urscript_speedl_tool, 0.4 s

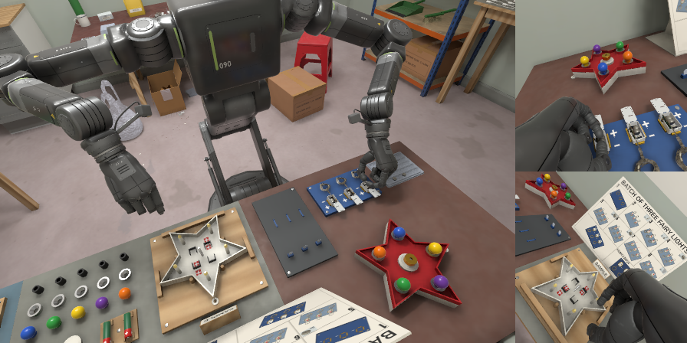R -271 468 344, 0 100 0, 67 0 -74, 17, tips 15 24 124, 15 69 125, 7 43 74, -10 40 66, -21 39 60. L 269 612 488, -35 92 -19, -48 0 87, 0, tips 17 -36 106, 19 -56 108, 6 -43 70, -10 -40 62, -22 -40 56. Base. Camera 1420, -6 74 67, 100 8 0

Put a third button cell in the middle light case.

speedl(in_tool([0.000, 0.000, 0.000, 0.00, 0.00, 0.00]), a=5) # right
rq_move(211) # right
set_thumb([0.000, 0.000, 0.000]) # right
set_index([0.000, 0.000, 0.000]) # right
set_middle([0.000, 0.000, 0.000]) # right
set_ring([0.000, 0.000, 0.000]) # right
set_little([0.000, 0.000, 0.000]) # right
speedl(in_tool([-0.010, 0.013, -0.007, -0.13, -0.56, 0.23]), a=5) # left
rq_move(255) # left
set_thumb([0.000, 0.000, 0.000]) # left
set_index([0.000, 0.000, 0.000]) # left
set_middle([0.000, 0.000, 0.004]) # left
set_ring([0.000, 0.000, 0.006]) # left
set_little([0.001, 0.002, 0.005]) # left
set_base([0.000, 0.000, 0.000])
